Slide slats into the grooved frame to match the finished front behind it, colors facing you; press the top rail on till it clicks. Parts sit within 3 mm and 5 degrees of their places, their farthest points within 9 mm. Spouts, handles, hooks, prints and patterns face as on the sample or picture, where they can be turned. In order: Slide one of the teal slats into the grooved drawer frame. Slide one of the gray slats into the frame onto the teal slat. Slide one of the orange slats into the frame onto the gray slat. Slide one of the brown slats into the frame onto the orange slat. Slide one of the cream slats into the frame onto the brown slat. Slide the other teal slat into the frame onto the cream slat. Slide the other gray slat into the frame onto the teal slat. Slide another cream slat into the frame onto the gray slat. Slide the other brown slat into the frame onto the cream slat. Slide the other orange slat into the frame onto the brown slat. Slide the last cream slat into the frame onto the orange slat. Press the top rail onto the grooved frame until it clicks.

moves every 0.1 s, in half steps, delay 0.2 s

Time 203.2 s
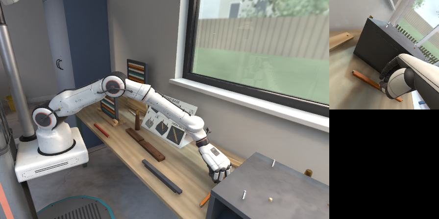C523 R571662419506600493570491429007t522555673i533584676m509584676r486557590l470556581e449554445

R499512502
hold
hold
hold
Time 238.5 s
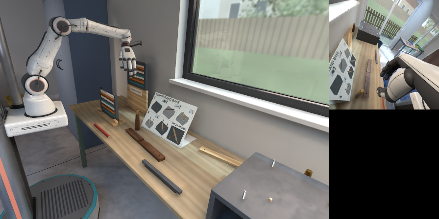C523 R447567566508600498526496403037t521537677i534595678m509595678r486557594l470555584e351496531

R551470457493464496500
R549470456492464494500
R546470456492464494500
R546472456492464494500
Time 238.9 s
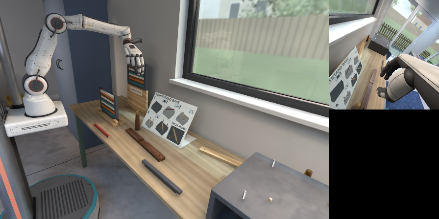C523 R458560557510599496551491414037t521537677i534595678m509595678r486557594l470555584e348493524

R549472453492464494500
R549476453492464494500
R547478452492464494500
R545482451492464494500
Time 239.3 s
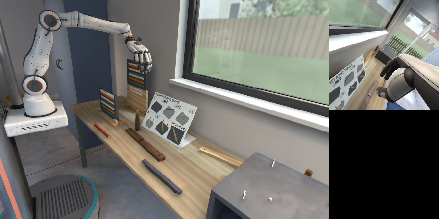C523 R470555547514599492572484433037t521537677i534595678m509595678r486557594l470555584e345490518

R545484451492464494500
R545490448492464494500
R544498445493466496500
R541508443493464496500
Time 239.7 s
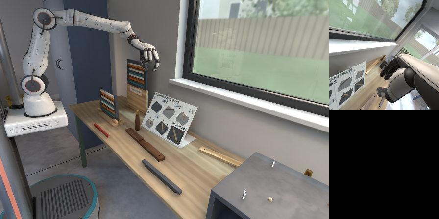C523 R480551537518598490588479456037t521537677i534595678m509595678r486557594l470555584e343489513

R537518445492464494500
R533526448493464493500
R529534450494464494500
R523540455495468497500
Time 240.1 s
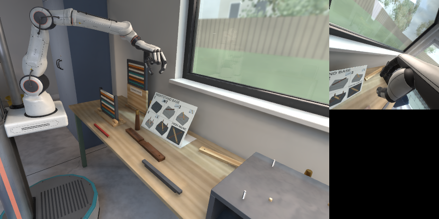C523 R490553525522597489596476483037t521537677i534596678m509595678r486557594l470555584e343488508

R519540462495472497500
R515540467495474497500
R510536471496478495500
R507534476498480496500
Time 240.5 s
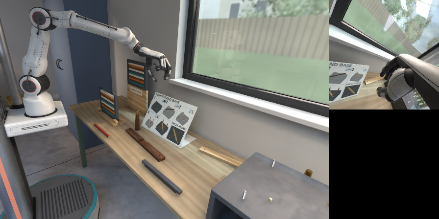C523 R496561516526596490596474509037t521537677i534595678m509595678r486557594l470555584e346489505

R507536476497480498500
R508536477496480499500
R506536477496480499500
R505538479497478498500
